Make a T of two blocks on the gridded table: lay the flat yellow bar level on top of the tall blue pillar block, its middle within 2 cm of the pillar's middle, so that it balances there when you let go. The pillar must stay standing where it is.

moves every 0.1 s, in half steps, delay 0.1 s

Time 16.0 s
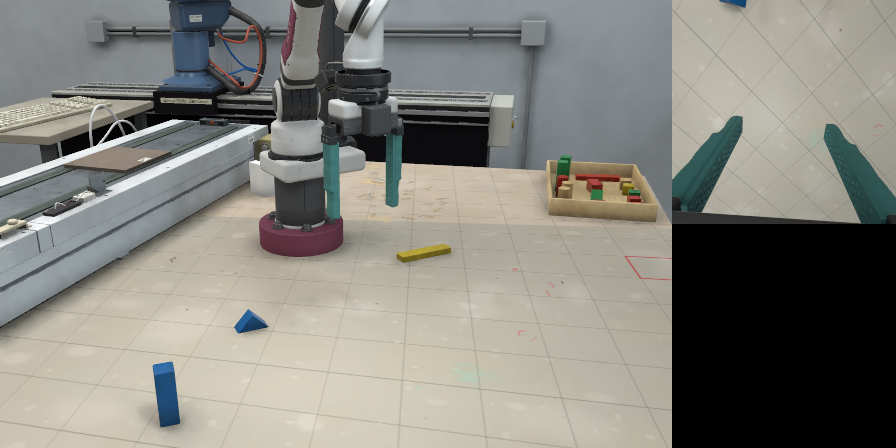C519 R505566467500600500587500550080

hold
R504504510
R510510526500496500500
R519518545501488504500
R527524562502478509500
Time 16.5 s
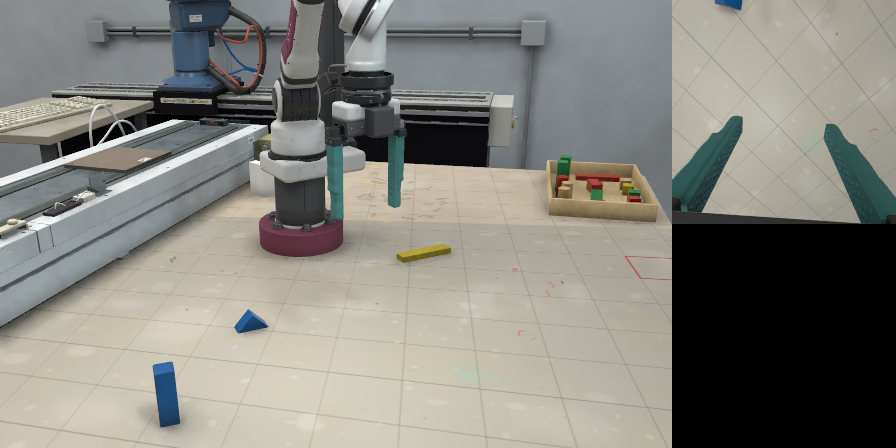C519 R507569472499600500584501554080

R531528575504470510500
R531528578505466512500
R531530578507464513500
R531530578505464512500
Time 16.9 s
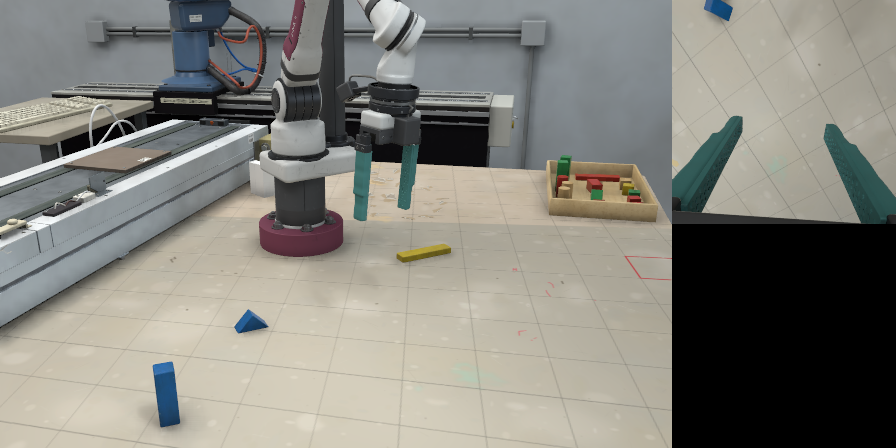C519 R514575489489599501568507573080

R531528578505466512500
R532528576505466512500
R531530575508464512500
R531530575508464512500
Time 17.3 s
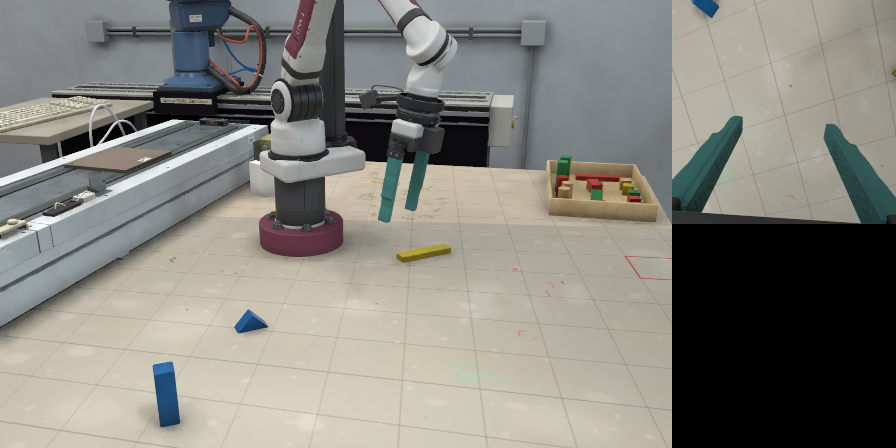C519 R521582505480598500546510588080

R532530576505466512500
R532530576505466512500
R532528576507464510500
R531528575507464510500
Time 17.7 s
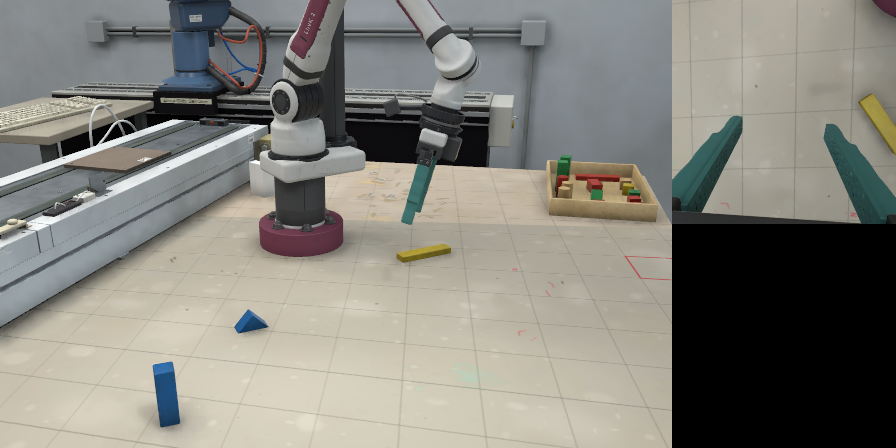C519 R527587520472596496523510597080

R532530574507466510500
R532530574507466510500
R532530574507466510500
R532532574505466512500
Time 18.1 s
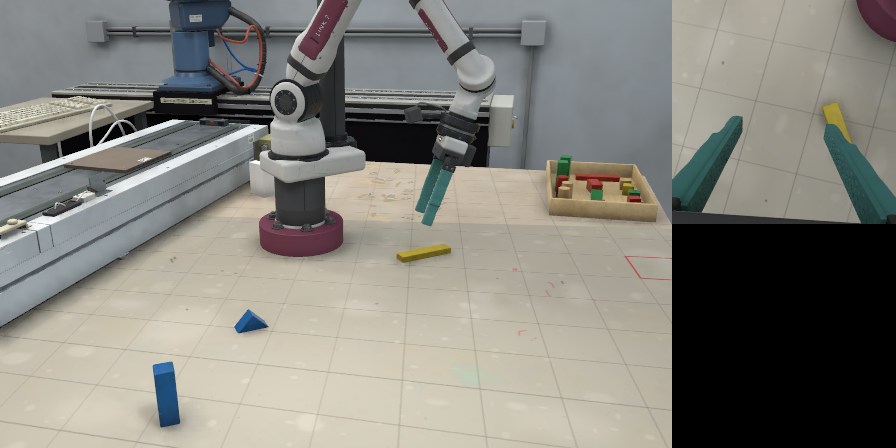C519 R535594538465593490493508599080

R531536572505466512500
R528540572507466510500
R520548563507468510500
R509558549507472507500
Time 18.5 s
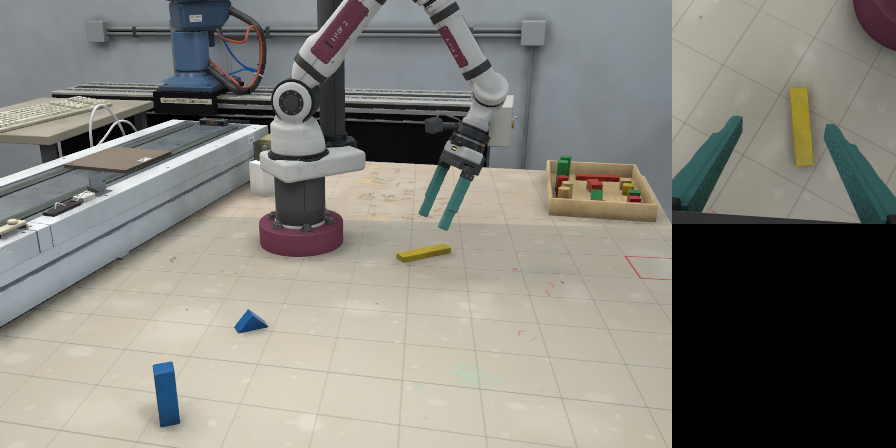C519 R540602551460590484470504595080

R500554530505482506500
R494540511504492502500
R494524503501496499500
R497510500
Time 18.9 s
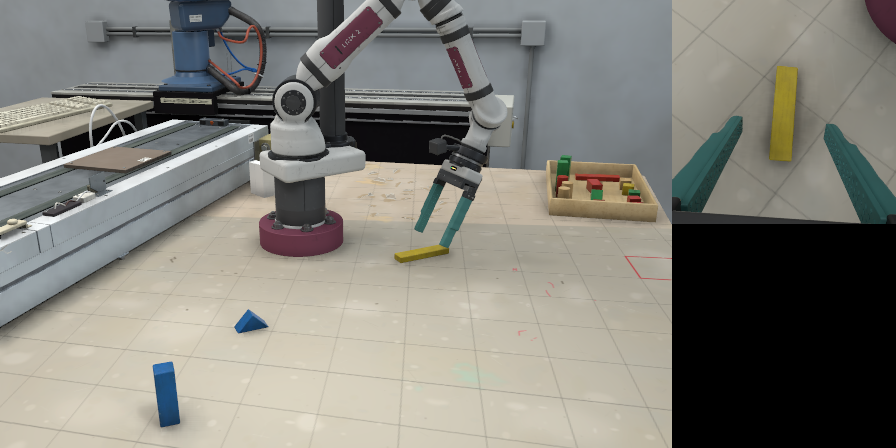C519 R540612557458589481458500591080

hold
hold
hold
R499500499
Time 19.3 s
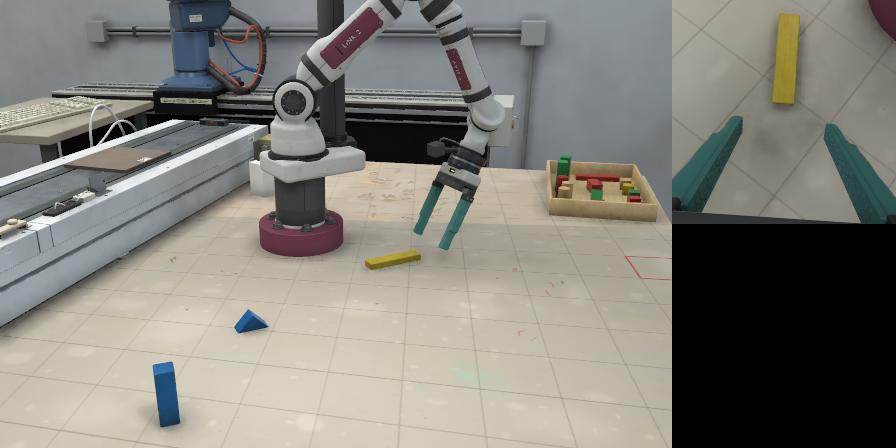C519 R540613556459589481458500591080

R485500492
R465500483
R447498472
R438498468
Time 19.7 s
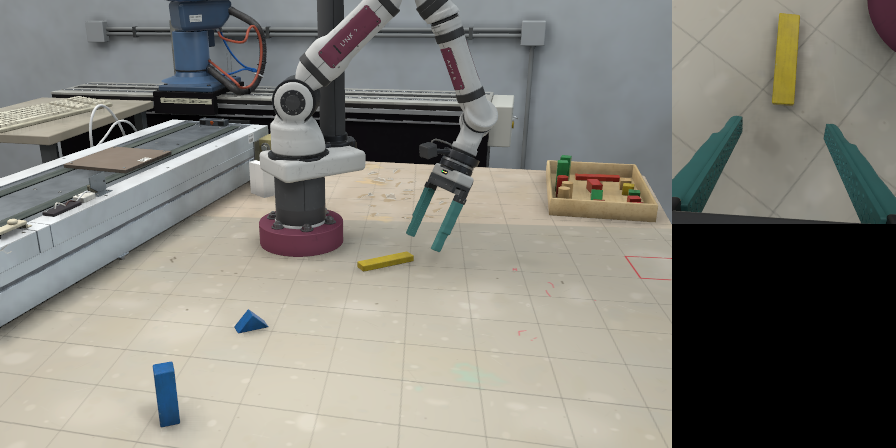C519 R533613553459589481458500591080

R447498475
R465500483
R483500491
R494500497
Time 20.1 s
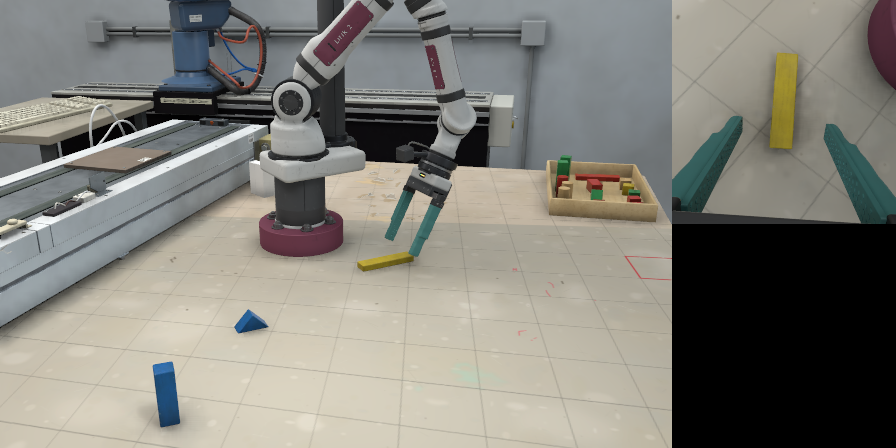C519 R525613549459589481458500591080

hold
hold
R493498495
R485498492
R483500491500498500500
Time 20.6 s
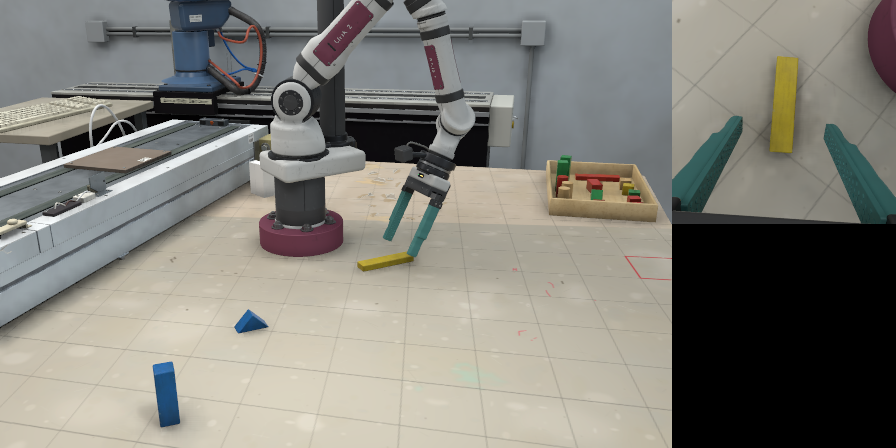C519 R523612548459589481458500591080

R486500491
R490500495
hold
hold
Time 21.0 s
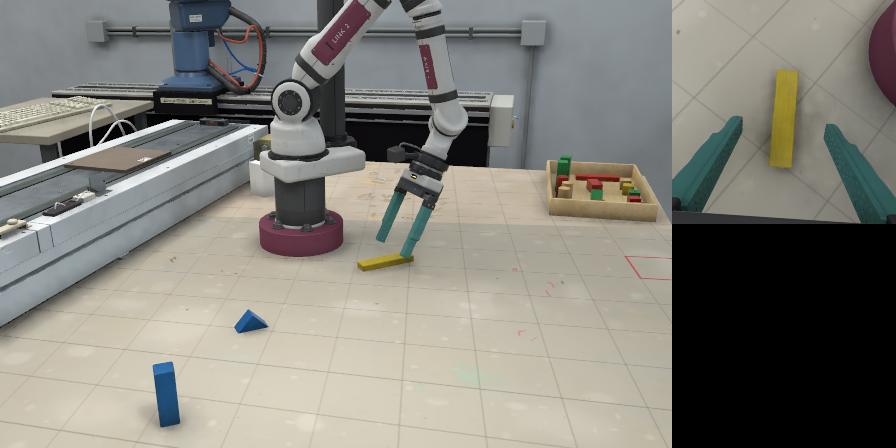C519 R521612547459589481457500590080

R494512497
R489526494
R489526494
R490520495
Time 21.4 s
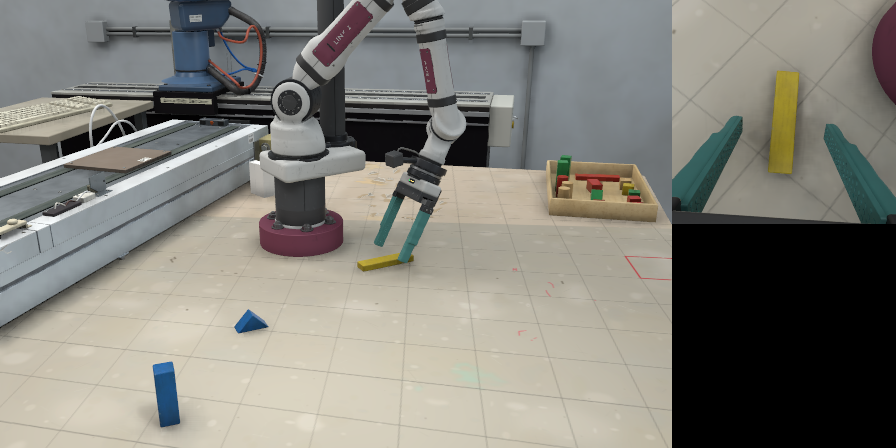C519 R519616546459589481457500590080

R493512498
hold
hold
hold
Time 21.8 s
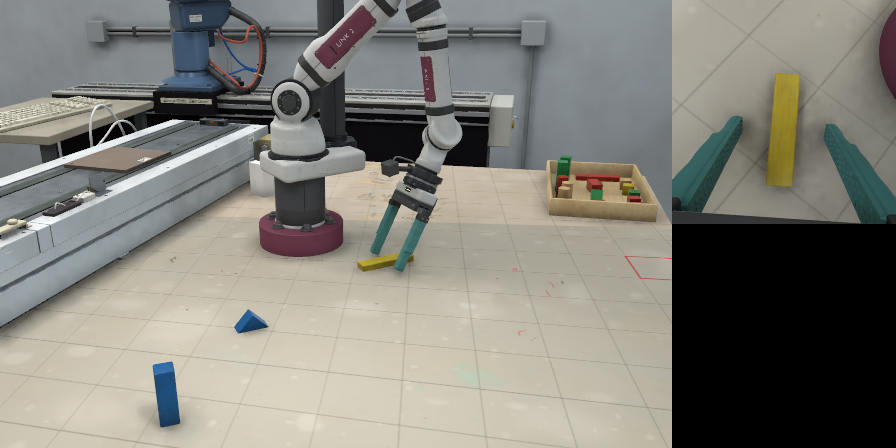C519 R518618546459589480457500590080

R500500500500500500460
R500500500500500500460
R500500500500500500460
R500500500500500500460
R500500500500500500460
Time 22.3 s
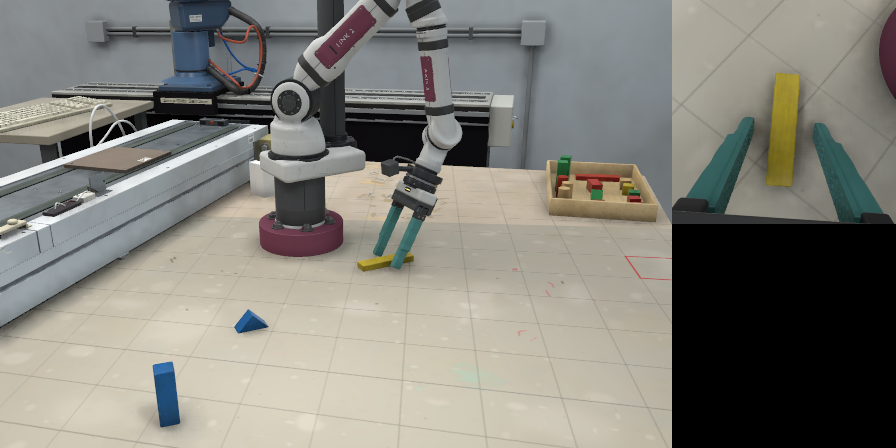C519 R518618546459589480457500590043

R500500500500500500460
R500500500500500500471
hold
R500490497
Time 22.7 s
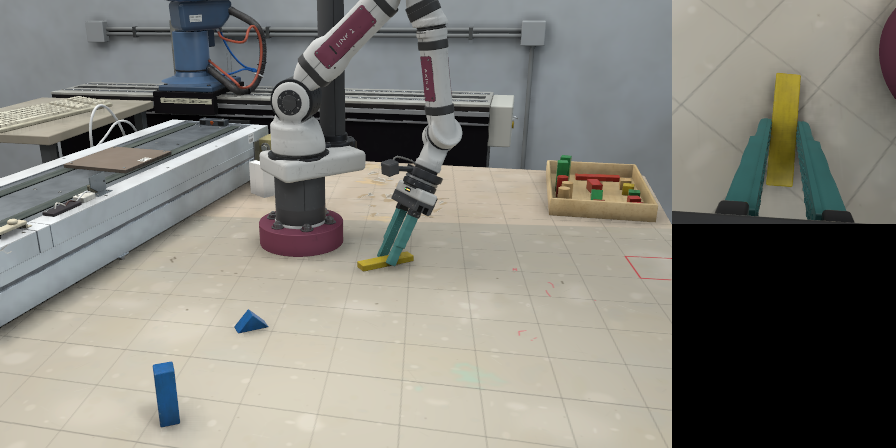C519 R518618546459589480457500590024

R499474496
R493452490
R487428480
R479416465500502503500
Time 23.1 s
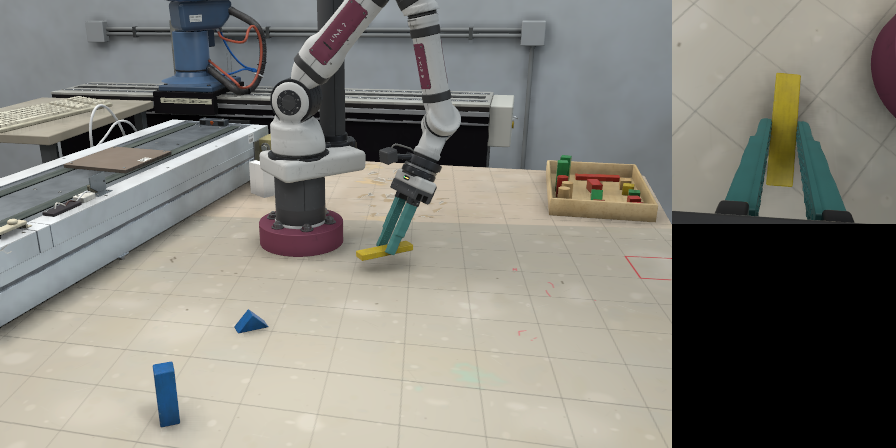C519 R517608543460590481457500590024

R470420449500504503500
R459432435
R451450423497502503500
R447468416496504504500
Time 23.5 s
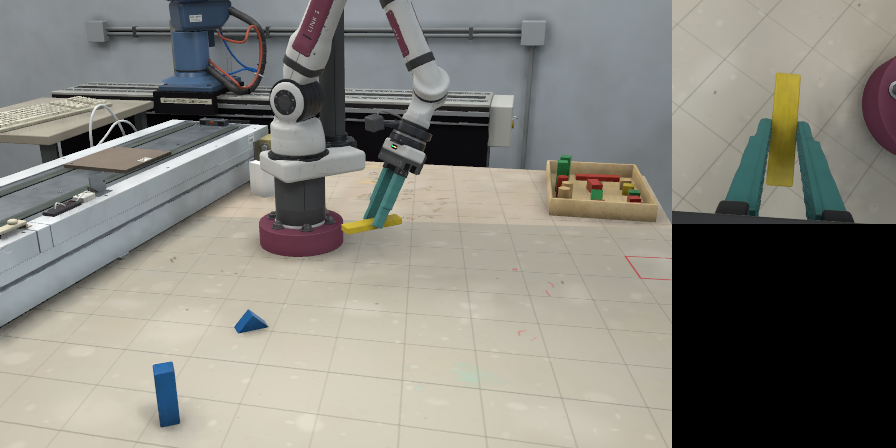C519 R510594532460590483459499591024

R446484411
R444494410497502503500
R443496408497502503500
R443498408
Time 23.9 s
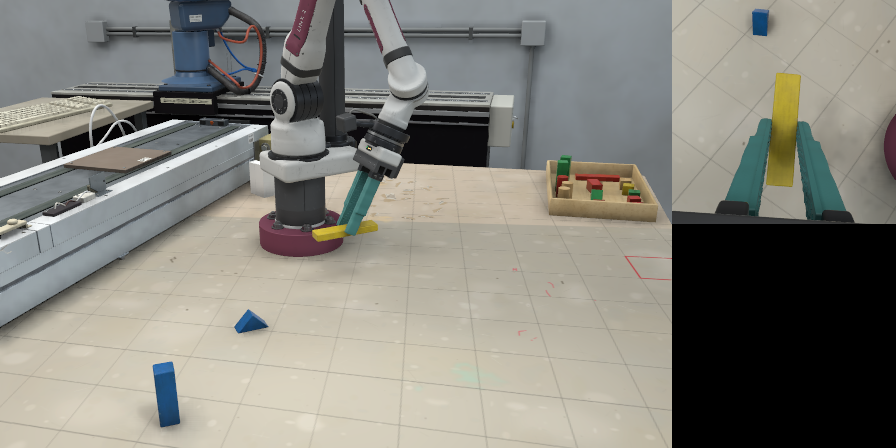C519 R498591513459590484462499593024

R443500408496502504500
R443498408
R443498408497502503500
R443498408
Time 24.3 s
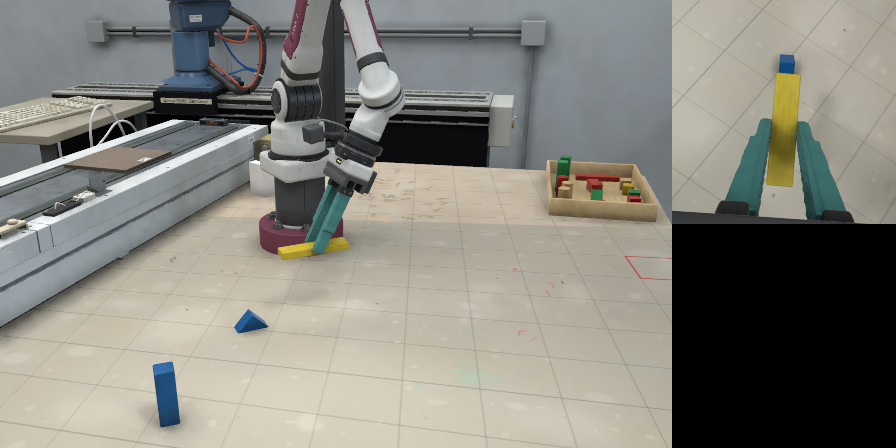C519 R484591491458590485464499593024

R443498408496502501500
R444500407496502501500
R444500407497502503500
R443500408497502503500
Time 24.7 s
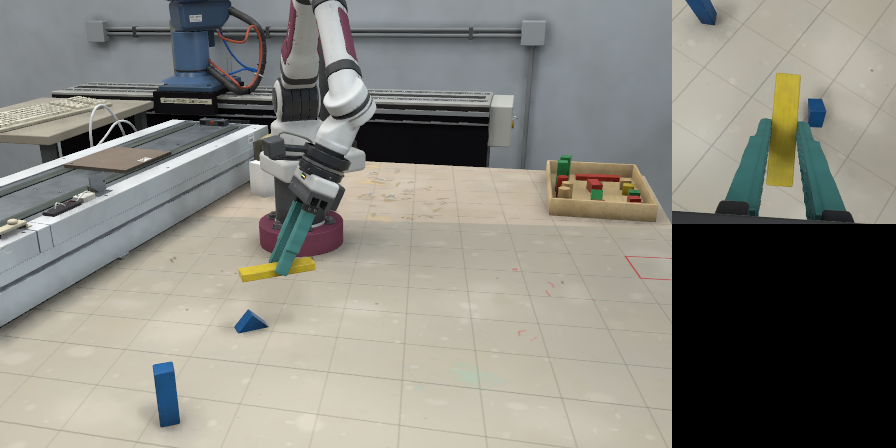C519 R473591474458590486466499594024

R443500408499502501500
R442500407497502500500
R442500407496502501500
R443500408497502503500
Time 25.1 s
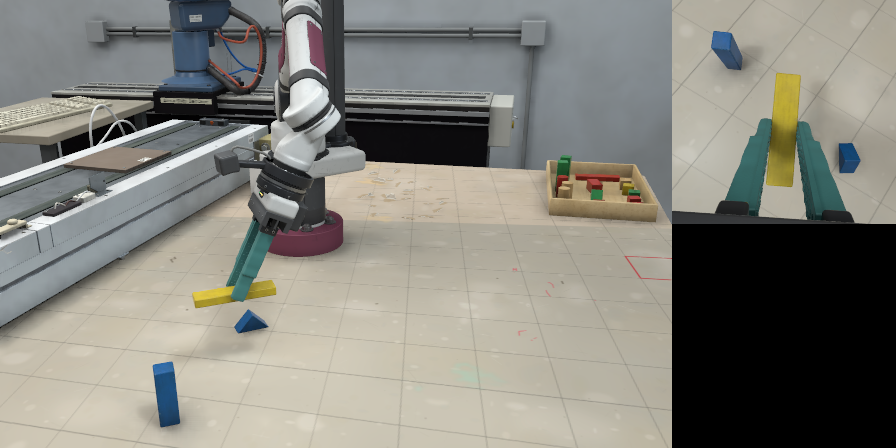C519 R460591454458590487469499595024

R444500407497502503500
R447502413
R454506423496500501500
R463512439
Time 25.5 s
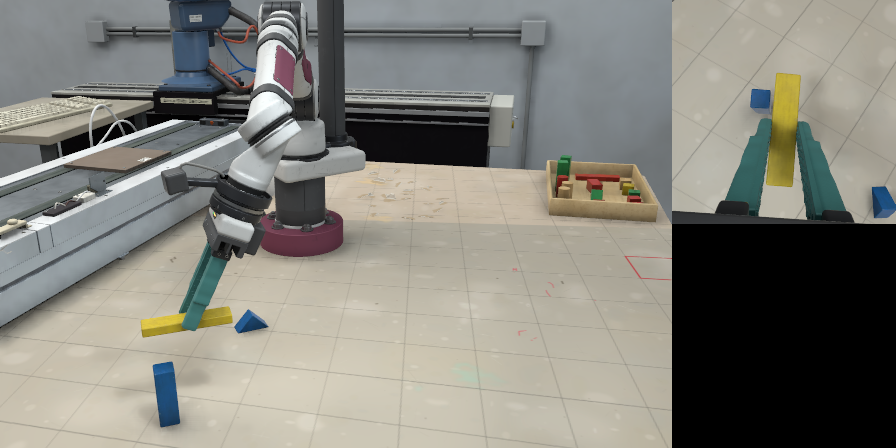C519 R449591435457590488470499596024

R475516461
R487514480
hold
R500502497
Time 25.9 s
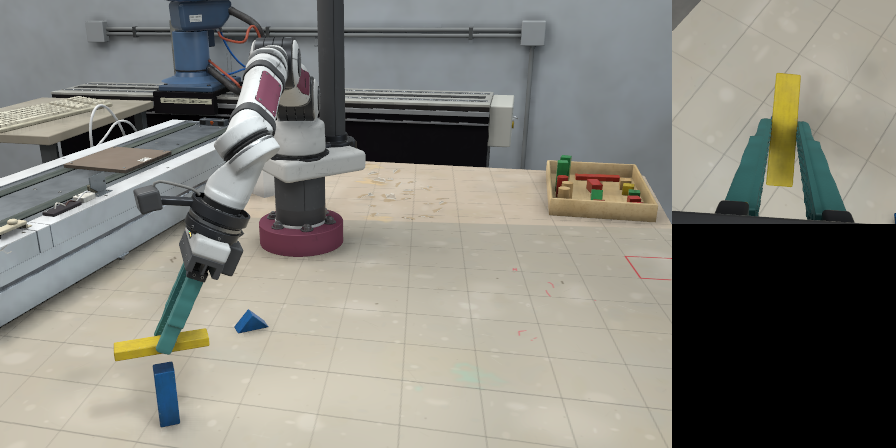C519 R444594428457589486470500595024

hold
hold
R499508499
R499518499
R500520497
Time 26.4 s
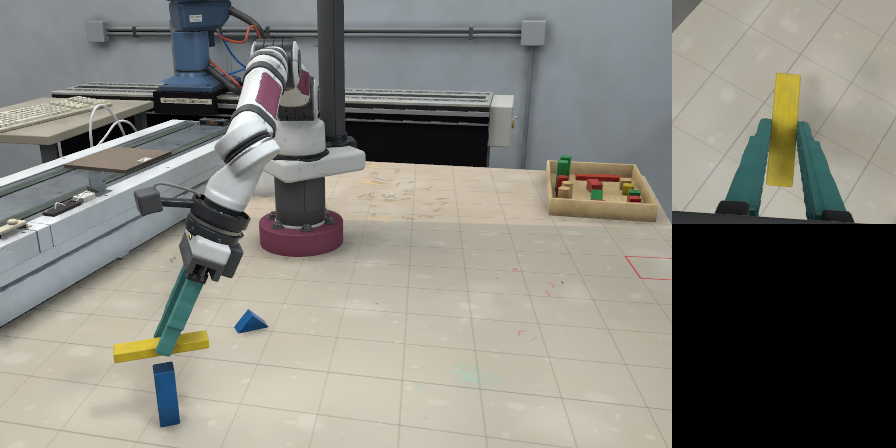C519 R444595428457589486470500595024

R500518497
R499516499
R500512500
R500506500
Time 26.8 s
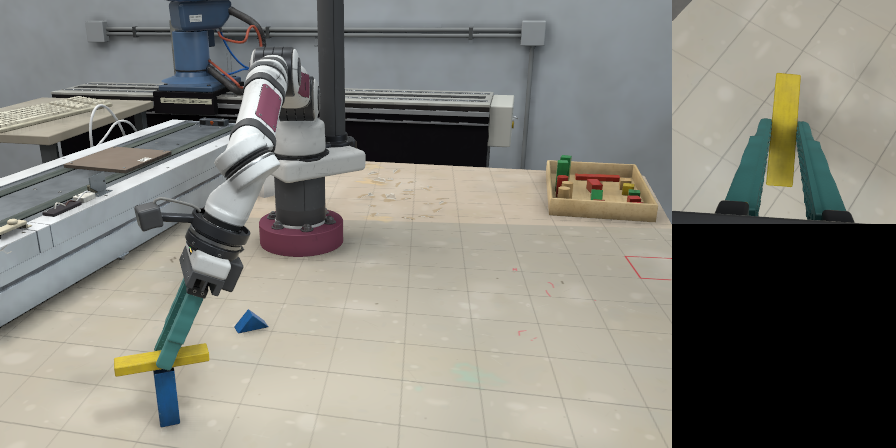C519 R444599428457589486470500595024

hold
hold
R500500500501500499522
hold
R500502500500500500500
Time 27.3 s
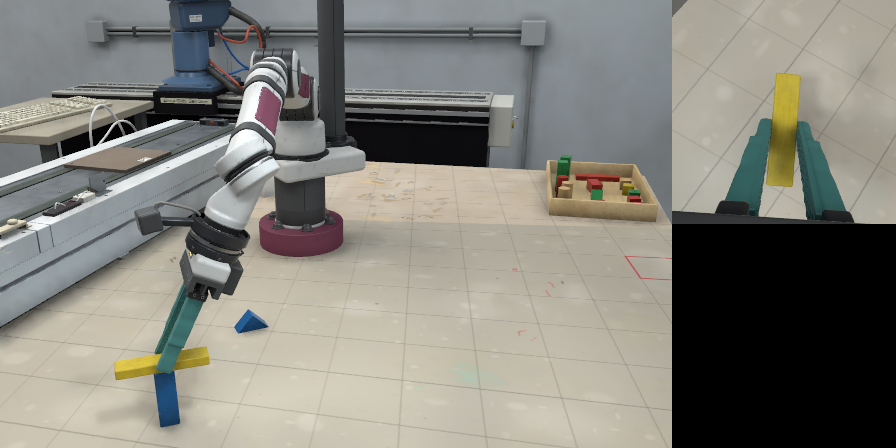C519 R444599428457589487470500595025

hold
hold
hold
R501492501500500500534
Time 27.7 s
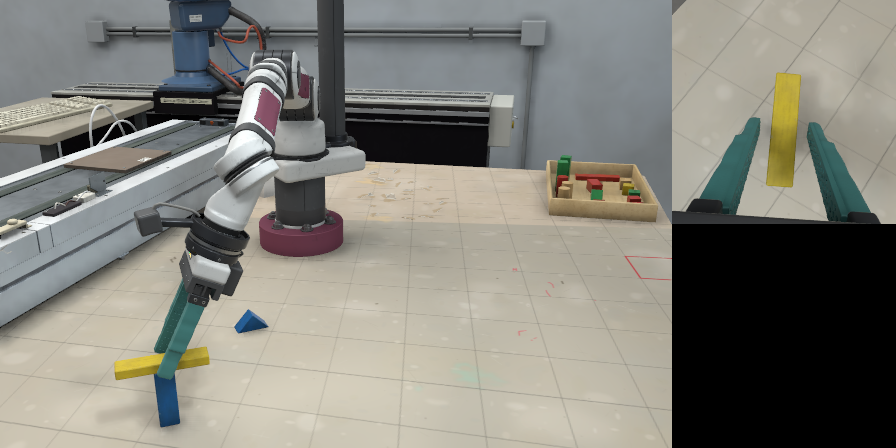C519 R444600428457589487470500595046

R504482502
R508466503
R511448503
R514434503
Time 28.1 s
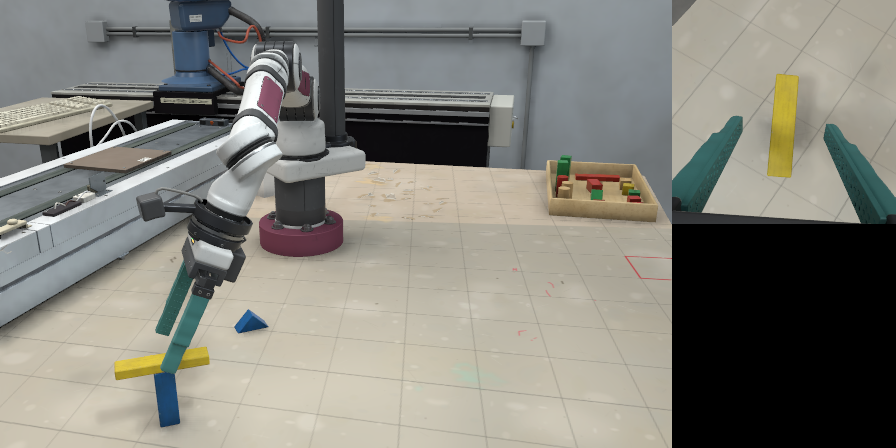C519 R446592428457589486470500595080

R515428505
R514438506
R510456505
R507472502
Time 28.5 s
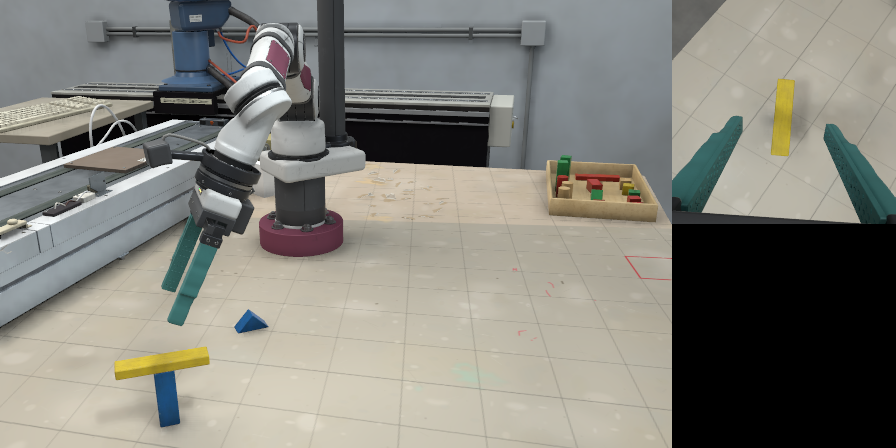C519 R448580429457589486470500595080

hold
hold
hold
hold
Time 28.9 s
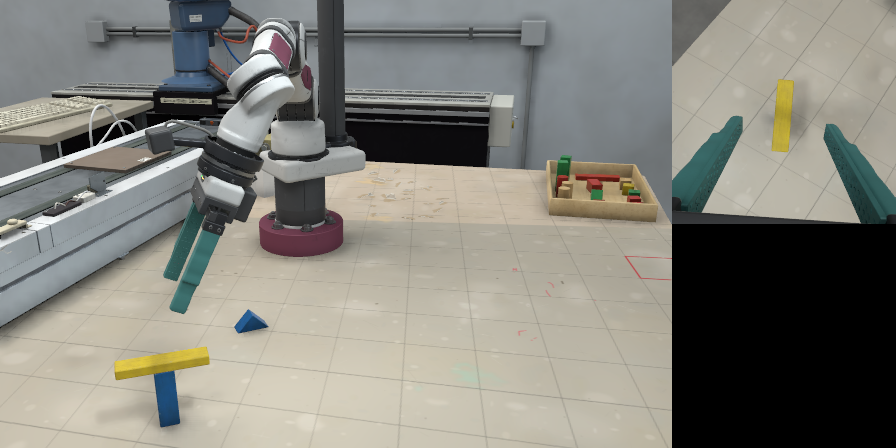C519 R449578429457589487470500595080

hold
hold
hold
hold
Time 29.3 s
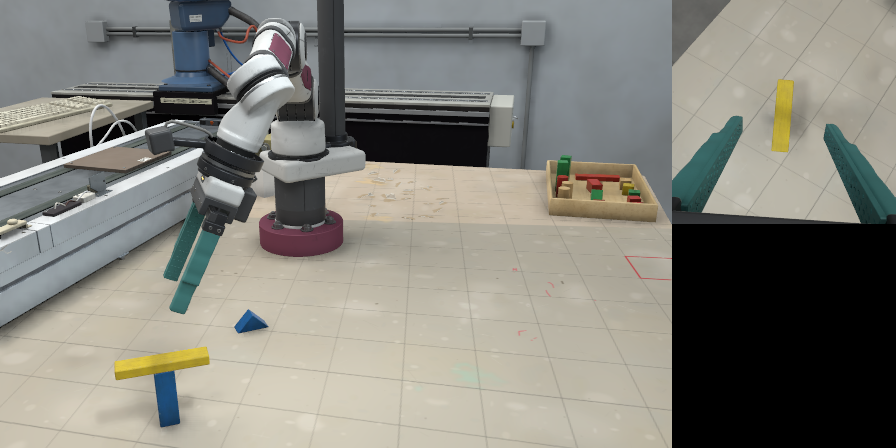C519 R449578429457589487470500595080

hold
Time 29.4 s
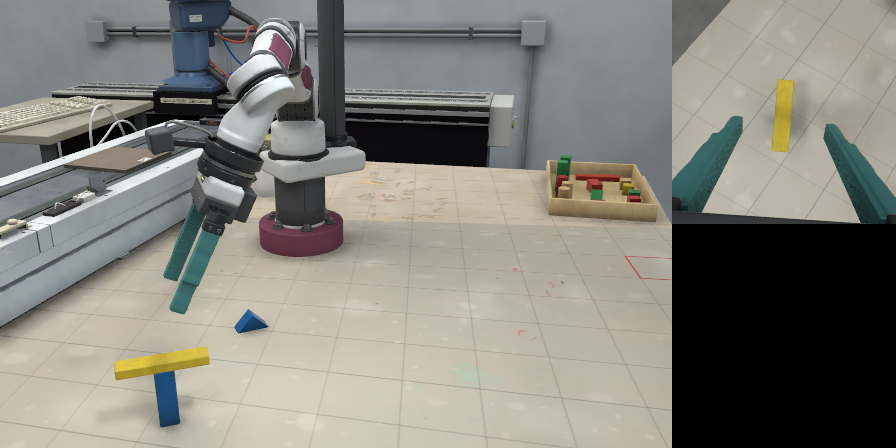C519 R449578429457589487470500595080

hold
hold
hold
hold
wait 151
done
